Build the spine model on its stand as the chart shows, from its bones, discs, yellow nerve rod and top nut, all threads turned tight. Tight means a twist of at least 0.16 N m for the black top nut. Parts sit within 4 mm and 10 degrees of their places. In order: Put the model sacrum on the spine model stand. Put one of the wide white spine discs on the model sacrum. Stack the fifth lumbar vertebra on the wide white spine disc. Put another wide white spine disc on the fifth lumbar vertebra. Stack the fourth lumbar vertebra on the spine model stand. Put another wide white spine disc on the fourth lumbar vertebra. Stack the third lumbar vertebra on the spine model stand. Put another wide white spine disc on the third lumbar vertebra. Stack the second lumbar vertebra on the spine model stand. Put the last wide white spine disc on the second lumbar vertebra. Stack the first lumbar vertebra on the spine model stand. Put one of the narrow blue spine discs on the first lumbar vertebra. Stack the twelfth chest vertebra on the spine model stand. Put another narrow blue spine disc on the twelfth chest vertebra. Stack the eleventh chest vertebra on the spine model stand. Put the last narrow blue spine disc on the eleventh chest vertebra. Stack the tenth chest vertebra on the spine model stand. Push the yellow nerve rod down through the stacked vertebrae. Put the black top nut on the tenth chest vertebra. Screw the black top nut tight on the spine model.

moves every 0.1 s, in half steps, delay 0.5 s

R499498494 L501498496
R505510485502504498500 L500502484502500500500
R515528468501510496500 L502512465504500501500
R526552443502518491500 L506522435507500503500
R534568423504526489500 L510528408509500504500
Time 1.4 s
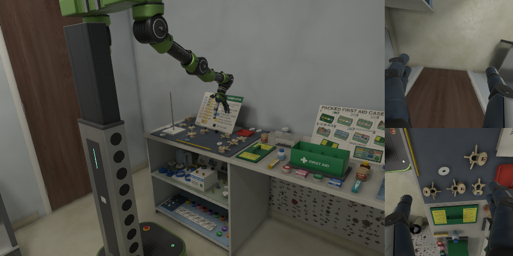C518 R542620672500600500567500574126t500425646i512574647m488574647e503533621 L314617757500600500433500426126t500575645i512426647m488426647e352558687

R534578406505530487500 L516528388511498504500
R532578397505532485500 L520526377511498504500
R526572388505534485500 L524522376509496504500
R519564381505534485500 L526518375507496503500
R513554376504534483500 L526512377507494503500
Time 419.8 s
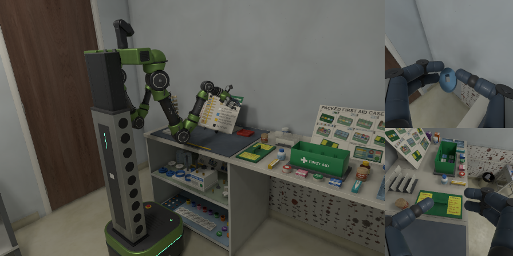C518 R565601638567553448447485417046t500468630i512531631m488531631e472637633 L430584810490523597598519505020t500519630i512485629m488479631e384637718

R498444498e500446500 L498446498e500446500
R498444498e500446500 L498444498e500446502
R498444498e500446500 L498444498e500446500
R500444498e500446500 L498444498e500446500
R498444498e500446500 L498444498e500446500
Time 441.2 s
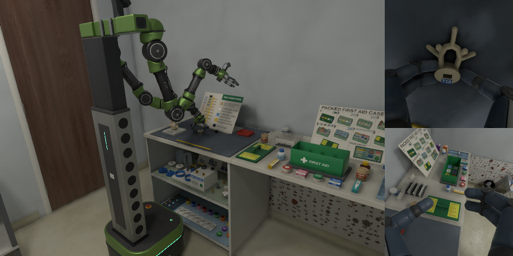C518 R563568643572554456458484411048t500467630i512532631m488532631e465601630 L506673729500600500598500480033t500526629i512476630m488476631e409591710

R450570571497450505500 L530382506515504493500
R448572571497450505500 L537376510518502490500
R449574573499452504500 L538376514520502489500
R449574573499452504500 L532376526520498487500
R449576573501450504500 L525376538520494487500
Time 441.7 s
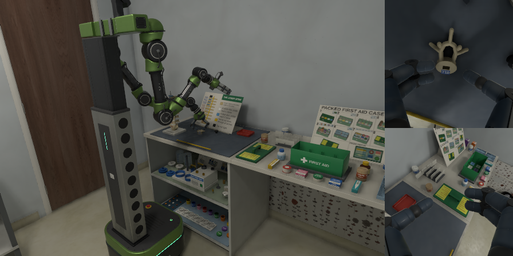C518 R554583659581555481492479402048t500467630i512532631m488532631e449603624 L506664730501600501598499479043t500531629i512470631m488471631e407592709

R448576571503450503500 L512382555517490486500
R446578571503450505500 L497392570515486486500
R446580571503450503500 L480406584510484488500
R446580571503450503500 L468418595506482489500
R444580570502450502500 L456432604504480489500
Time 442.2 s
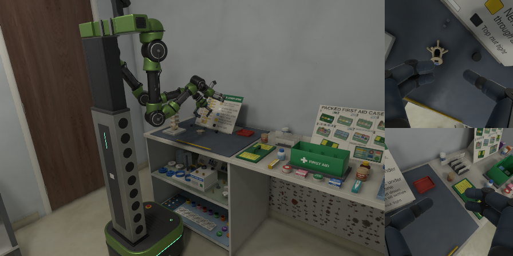C518 R545597673581558506523478405048t500467630i512532631m488532631e437603618 L514641732508599513597495478043t500531629i512470631m488470631e408592708

R444580570502450502500 L444446607502478489500
R441580568502450502500 L434458607500478490500
R441578566502450500500 L425468605498478490500
R439576565502450500500 L416478603498478490500
R436574563502450500500 L410488600498478490500
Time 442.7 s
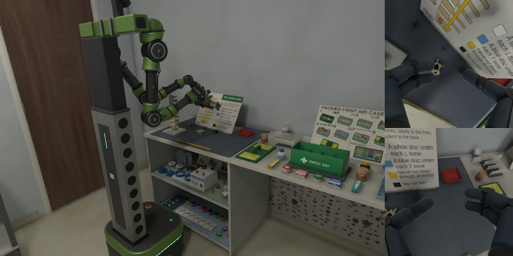C518 R534616690571560537558480421048t500467630i512532631m488532631e432602614 L513618750516596524598487488043t500531629i512470631m488470631e408591711

R434574562502450500500 L404498593498478492500
R431574560502450500500 L398506586500478492500
R430580561502452500500 L394518577500478492500
R431582560502454500500 L390528568500478492500
R445580555502462500500 L387538556500478492500
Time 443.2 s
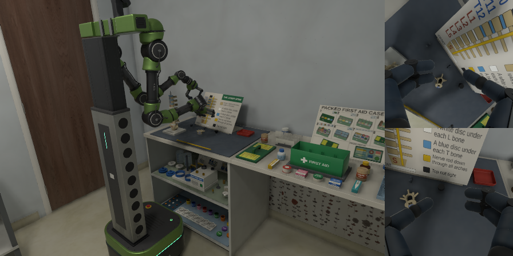C518 R522632705553559561582481446048t500467630i512532631m488532631e434602615 L499610772519595525598479504043t500531629i512470631m488470631e402593717

R459572546502470500500 L383546545500478492500
R476548530 L383554534501478494500
L381556527501478494500
R495506503 L381556518501476496500
L380556512501476496500
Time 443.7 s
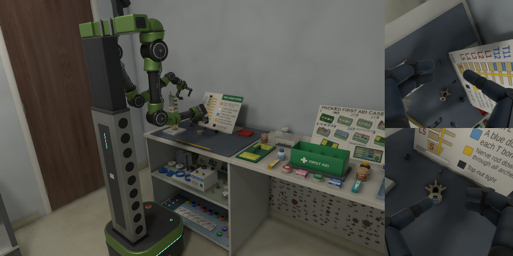C518 R507649719530558576595480477048t500467630i512532631m488532631e440603618 L478613789521594528594473519043t500531629i512470631m488470631e390597718

L379554509501476496500
L377552507502474498500
L374546505502472498500
L374540505502472498500
L372534506503472497500
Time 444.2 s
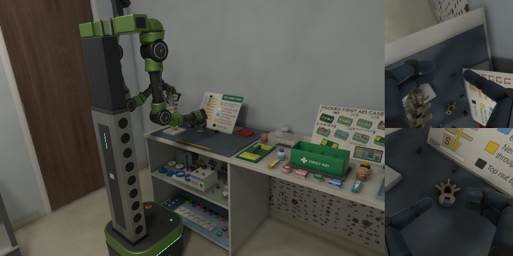C518 R503657724522557579597480487048t500467630i512532631m488532631e445603622 L453625796521593531589469534043t500531629i512470631m488470631e375602710

L372528506503472497500
L382520506502472498500
L401512506502476500500
L435506504500484500500
L466502503
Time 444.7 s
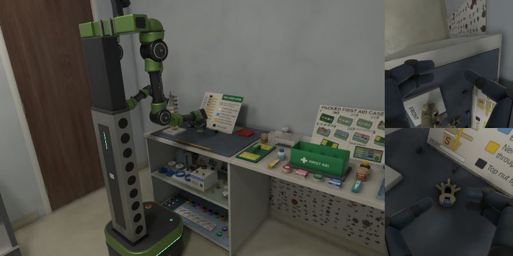C518 R503657724522557579597480487048t500467630i512532631m488532631e445603622 L430634798518592535581466548043t500531629i512470631m488470631e364603696

hold
hold
hold
hold
R500518508500498500500
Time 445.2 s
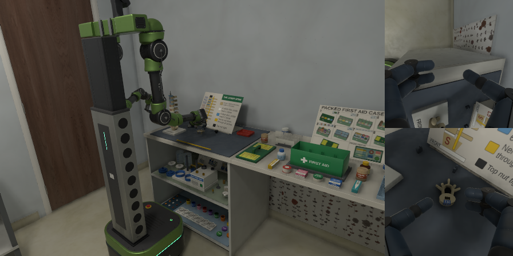C518 R503657724522557579597480487048t500467630i512532631m488532631e445603622 L407638800513591538570464562043t500531629i512470631m488470631e361603687

R502536518500496500500
R504550528
R507554529
R506548525
R504540520
R501528514
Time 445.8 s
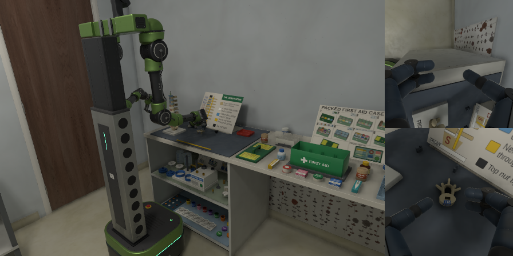C518 R503658725522557579597480487048t500467630i512532631m488532631e445603622 L406638801512591538570464562043t500531629i512470631m488470631e361603686

R502518510
R501510504
hold
hold
hold
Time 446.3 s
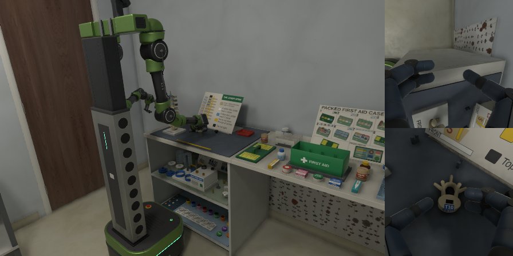C518 R505669731521557579597480488048t500467630i512532631m488532631e452603628 L406638801512592538570464562043t500531629i512470631m488470631e361603686

Rt500504500i500496500m500496500
Rt500512500i500488500m500488500
Rt500512500m500488500
Rt500502499i500498499m500498499
Rt500503497i500500498m500498498
Rt500505496i500499498m500496497
Ri500498499
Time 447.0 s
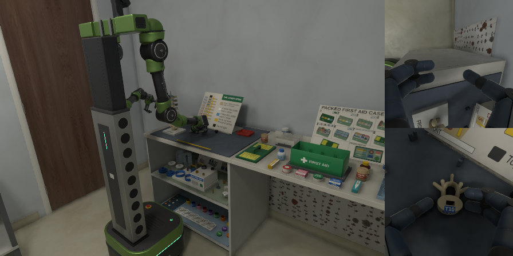C518 R505671732521557579597480488048t500467630i512532631m488532631e453603630 L406638801512592538570464562043t500531629i512470631m488470631e361603686

Ri500497500m500495499
Rt500504499
Rm500494499
hold
hold
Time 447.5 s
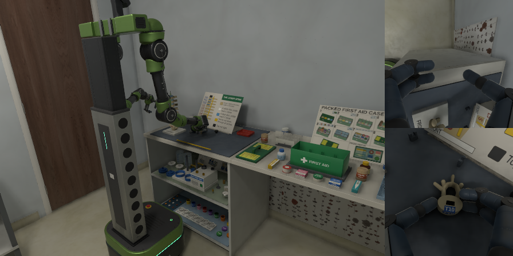C518 R505671732521557579597480488033t500475628i512523629m488526630e453603630 L406638801512592538570464562043t500531629i512470631m488470631e361603686

R498492500
R498480500
R498458500
R498432502
R493406508500506500500
R485386516498512500500t500505499i500499500m500493498
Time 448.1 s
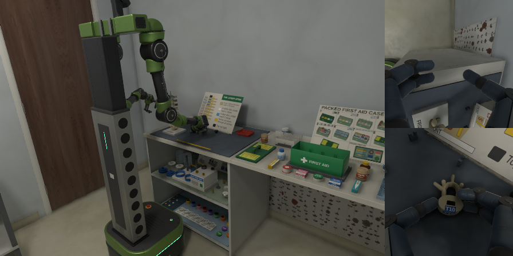C518 R505671732521557579597480488030t500476628i512520629m488526631e453603630 L406638801512592538570464562043t500531629i512470631m488470631e361603686

R474376520498518502500
R464372520498520502500
R454374516500520500500
R447376510500518500500
R441378503500516498500
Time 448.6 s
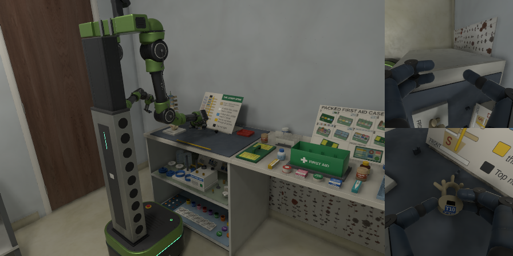C518 R505659733522558579597480487030t500476628i512520629m488526631e451603627 L406638801512592538570464562043t500531629i512470631m488470631e361603686

R438378495502516498500
R438378487501516496500
R439378485501516496500
R446376489503516497500
R455378502504518499500
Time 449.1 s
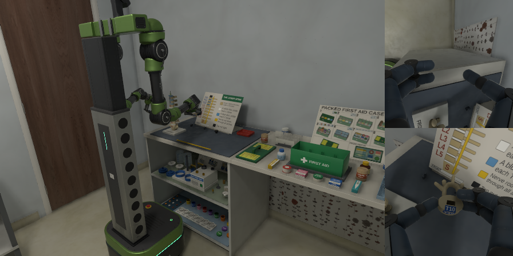C518 R497633737532559574595481474030t500476629i512519629m488526631e445603622 L406638801512592538570464562043t500531629i512470631m488470631e361603686

R474388532504518501500
R488400566503518503500
R485414589501516504500
R468424595498512502500
R435432576498510500500
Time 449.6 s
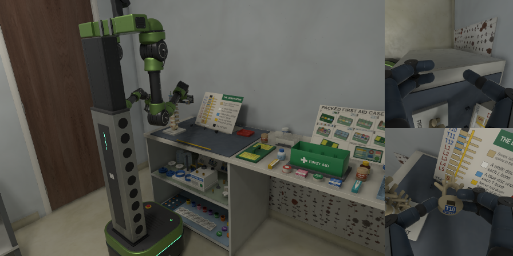C518 R485607735543558570590478463030t500476629i512519629m488526631e443603617 L406638801512592538570464562043t500531629i512470631m488470631e361603686

R406440548498508500500
R384450514502508500500
R379462490504508499500
R397484478
R421504475504504501500
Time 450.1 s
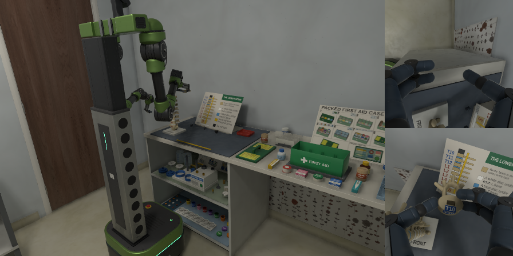C518 R480589750549558564586480452030t500476629i512519629m488526631e449602635 L406639801512592538570465562043t500531629i512470631m488470631e361603686

R453516482 L502498498
R477518489
R490512494m500492497
R497506495
hold
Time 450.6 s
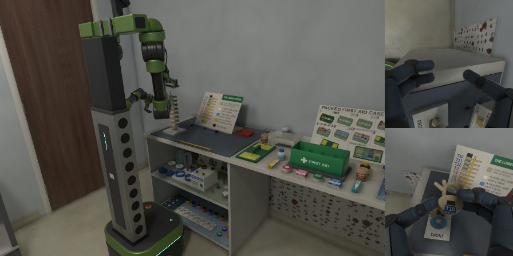C518 R458581752553557562583480448030t500476629i512519629m488526631e445601643 L406638801513592538570464562043t500531629i512470631m488470631e361603686

hold
hold
hold
hold
R502500498
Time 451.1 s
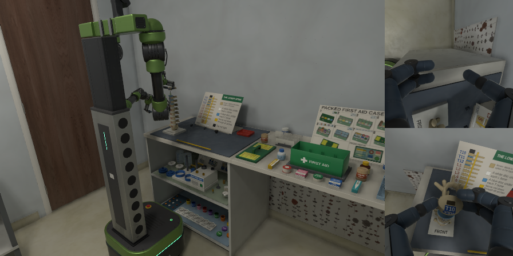C518 R454584751553557562582481447030t500476629i512519629m488526630e444602639 L406638801512592538570464562043t500531629i512470631m488470631e361603686

R503500497
hold
R501498496
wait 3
R500500498502498498500
R498504498505494495500
R498508498507490494500
R497508497
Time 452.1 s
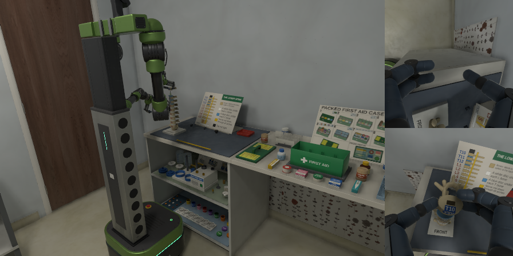C518 R454584750553557562582481447030t500476629i512519629m488526630e444602639 L406638801512592538570464562043t500531629i512470631m488470631e361603686

R499508496
R500508498
R500512498
R500514498
R499514496
R499514496
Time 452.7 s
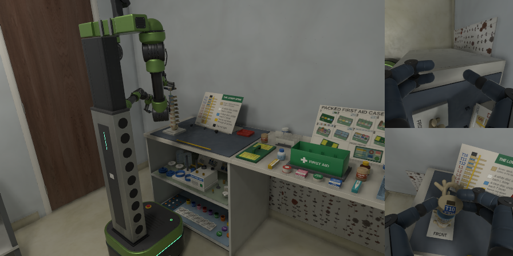C518 R454585751552554566584480450030t500476629i512519629m488526630e444602636 L406638801513592538570464562043t500531629i512470631m488470631e361603686

R499512496
R500512498
R500512498
R500512498
R499508496
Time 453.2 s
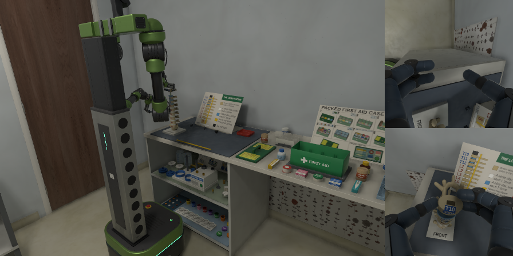C518 R454588751552554566584480450030t500476629i512519629m488526630e445603634 L406638801512592538570464562043t500531629i512470631m488470631e361603686

hold
hold
hold
R500504498
R500508498
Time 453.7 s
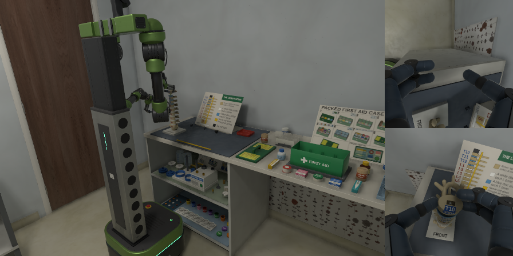C518 R454590751552554566584480450030t500476629i512519629m488526630e445603632 L406638801512592538570464562043t500531629i512470631m488470631e361603686

R499510496
R499512496
R499510496
R500508498
hold
R499502496
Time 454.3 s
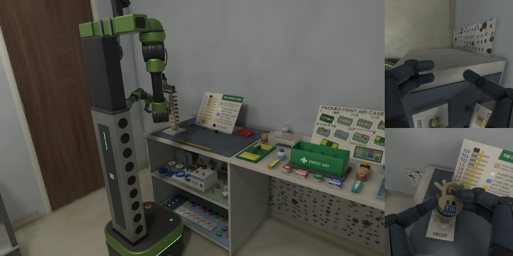C518 R454591751552554566584480450030t500476629i512519629m488526630e445603631 L406638801512592538570464562043t500531629i512470631m488470631e361603686

hold
hold
hold
Lt500502502i500498502m500498502
Lt500512510i500489510m500489510
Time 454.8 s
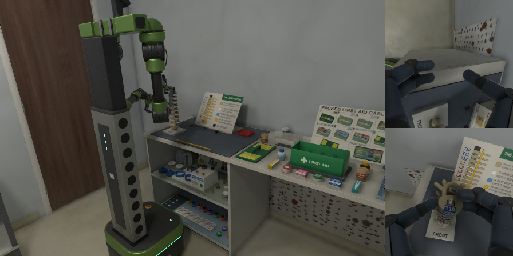C518 R454594751552554566584480450030t500476629i512519629m488526630e445603630 L406638801512592538570464562043t500531629i512470631m488470631e361603686

Lt500528516i500473516m500473516
Lt500537514i500467514m500467514
Lt500531507i500472507m500472507
hold
Lt500508499i500490499m500490499
Lt500503499
hold
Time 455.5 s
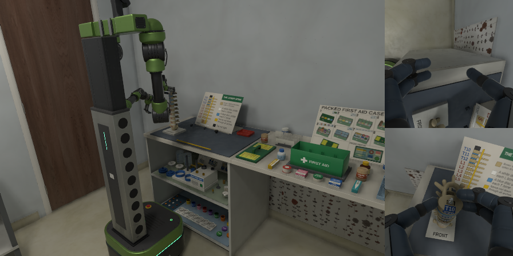C518 R454594751552554566584480450030t500476629i512519629m488526630e445603630 L406638801512592538570464562067t500543639i512458640m488459641e361603686

Rt500502500m500496499 L502494502505504505500t500492500i500509500m500509500
Rt500501500m500499500 L506488509511510512500t500488500i500512500m500512500
Rt500499500i500502500m500501500 L512482518516516519500t500489500i500511500m500511500
Rt500497499i500503500m500503500 L516476525520522526500t500490499i500511499m500510499
R499494496t500496499i500505500m500504499 L519472529525526529500t500489500i500511500m500511500
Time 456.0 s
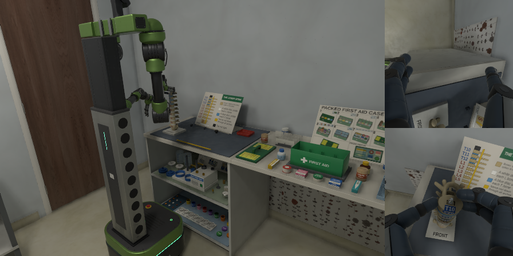C518 R454594751552554566584480450030t500476629i512519629m488526630e445603630 L406638801512592538570464562126t500575646i512428647m488428647e361603686

R494490491t500494499i500509500m500506501 L523468530525528531500t500489500i500511500m500511500
R488476476500502500500t500495500i500508501m500503500 L525466529527528531500t500488500i500512500m500512500
R483458453502508500500m500501500 L529462528527526531500t500489500i500512500m500512500
R504450436506518499500i500503501 L529460528527526531500t500489500i500512500m500512500
R539458426508530500500m500499500 L532458526527528531500t500488500i500512500m500512500
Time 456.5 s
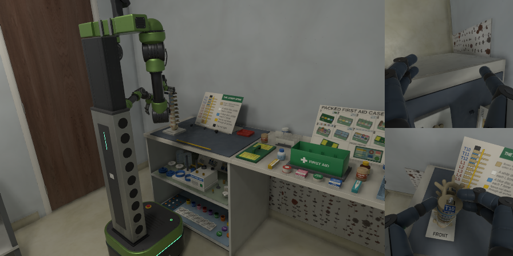C518 R453594750552554566584480450033t500474630i512521629m488528631e445603630 L407636803507589545577467554105t500562646i512440647m488440647e361603688

R576474426512538499500 L534456525527528529500t500488500i500512500m500512500
R597486427514542499500 L540456524529528528500t500488500i500512500m500512500
R609492429514544497500 L542454523529526528500t500488500i500512500m500512500
R611496428511544495500 L544452521529526530500t500488500i500512500m500512500
R611498428509542496500 L545452519529526530500t500490500i500508500m500508500
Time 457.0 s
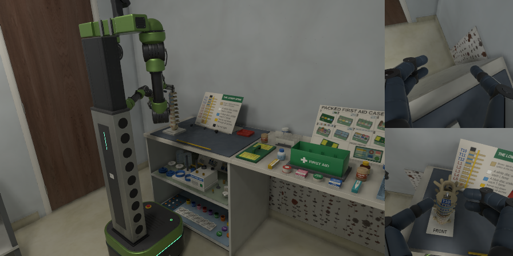C518 R452588745555553565582481447045t500468629i512530630m488531631e445603628 L413629810498580560592478532070t500545646i512458647m488458647e363603693

R611502426507540496500 L547450516529528528500t500495499i500504499m500504499
R608504425505538497500 L551450515529528528500t500497500i500503500m500503500
R607508421502538498500 L552448513531528528500t500496499i500503499m500503499
R605512419500536500500 L556448510531526528500t500492497i500506498m500506498
R604516415496536501500 L557448506531526528500t500498500i500501500m500501500
